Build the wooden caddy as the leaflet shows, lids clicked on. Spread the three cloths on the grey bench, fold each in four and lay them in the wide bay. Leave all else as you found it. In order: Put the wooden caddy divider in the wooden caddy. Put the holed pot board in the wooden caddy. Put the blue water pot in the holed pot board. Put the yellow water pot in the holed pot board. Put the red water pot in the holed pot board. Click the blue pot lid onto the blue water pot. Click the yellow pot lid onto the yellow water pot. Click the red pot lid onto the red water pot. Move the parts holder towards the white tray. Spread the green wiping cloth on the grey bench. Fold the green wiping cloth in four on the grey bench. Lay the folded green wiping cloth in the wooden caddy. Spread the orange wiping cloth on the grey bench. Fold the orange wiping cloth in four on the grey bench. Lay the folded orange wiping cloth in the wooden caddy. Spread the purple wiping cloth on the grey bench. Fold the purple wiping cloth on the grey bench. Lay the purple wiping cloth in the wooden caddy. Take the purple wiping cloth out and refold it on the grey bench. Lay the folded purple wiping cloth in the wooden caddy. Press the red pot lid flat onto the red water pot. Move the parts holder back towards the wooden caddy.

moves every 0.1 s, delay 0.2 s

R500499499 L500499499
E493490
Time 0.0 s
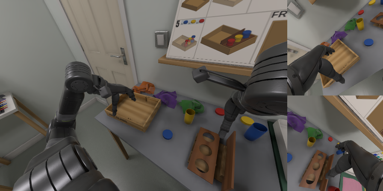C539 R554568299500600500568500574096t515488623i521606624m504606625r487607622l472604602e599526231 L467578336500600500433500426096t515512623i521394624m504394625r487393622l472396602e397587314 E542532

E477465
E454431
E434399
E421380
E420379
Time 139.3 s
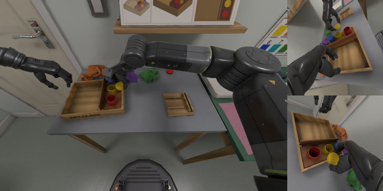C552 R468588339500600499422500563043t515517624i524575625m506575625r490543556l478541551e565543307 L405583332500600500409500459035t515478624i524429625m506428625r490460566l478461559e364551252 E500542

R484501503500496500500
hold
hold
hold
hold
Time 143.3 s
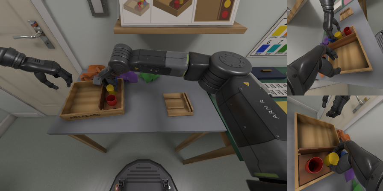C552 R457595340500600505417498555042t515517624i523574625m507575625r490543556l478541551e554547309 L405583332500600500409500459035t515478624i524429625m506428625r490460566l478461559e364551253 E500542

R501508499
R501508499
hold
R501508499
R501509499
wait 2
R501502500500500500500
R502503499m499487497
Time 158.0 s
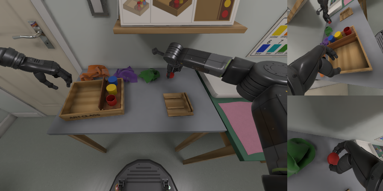C552 R542606378500600501554499584043t514517624i524575625m506575625r490542556l478542551e586550302 L405582332500600500409500459035t515478624i524429625m506428625r490460566l478461559e364551252 E500542

R486492471500485501500
R485492472500484500500
R484492473500484500500
R482492474499484500500
R480493475499484500500
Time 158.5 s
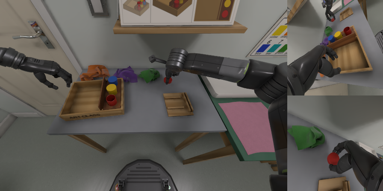C552 R534603363500600501532499595043t514517624i524575625m506575625r490542556l478542551e595548297 L405583332500600500409500459035t515478624i524429625m506428625r490460566l478461559e364551252 E500542

R479492476500484500500
R479493476500484501500
R479493477500484501500
R477493478499484500500
R476492479499484500500
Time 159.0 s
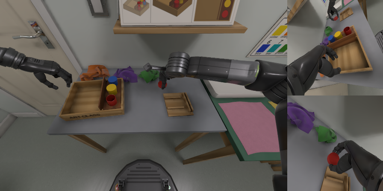C552 R524599350500600501503499600043t514517624i524575625m506575625r490542556l478542551e597546295 L405583332500600500409500459035t515478624i524429625m506428625r490460566l478461559e364551252 E500542

R476492479500484500500
R476492479500484500500
R475491479500484501500
R473491479500485501500
R471491479500486500500
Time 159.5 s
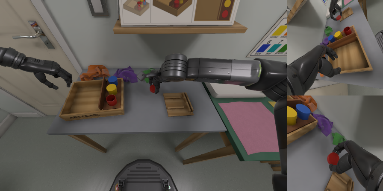C552 R511596340500600500475500597043t514517624i524575625m506575625r490542556l478542551e595544297 L405583332500600500409500459035t515478624i524429625m506428625r490460566l478461559e364551252 E500542

R469490480500485500500
R468490481500485500500
R468491482500485501500e479493508
R467492483500485501500
R467493486500486501500
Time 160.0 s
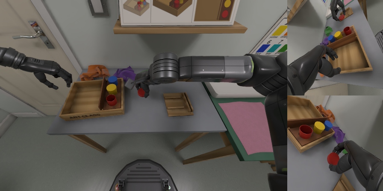C552 R495592330500600501450500586043t514517624i524575625m506575625r490542556l478542551e587542301 L405583332500600500409500459035t515478624i524429625m506428625r490460566l478461559e364551252 E500542

R466495489500486500500
R466497493500487500500
R466499495500488500500
R465500497500490501500
R465500498500491501500t503521496m500490497r499501500
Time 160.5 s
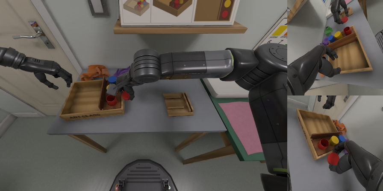C552 R477589324500600500429500571043t514517624i524575625m506575625r490542556l478542551e575540305 L405583332500600500409500459035t515478624i524429625m506428625r490460566l478461559e364551253 E500542

R468500498500492501500
R477500499501494500500
R486500500
R495500500500499501500
hold
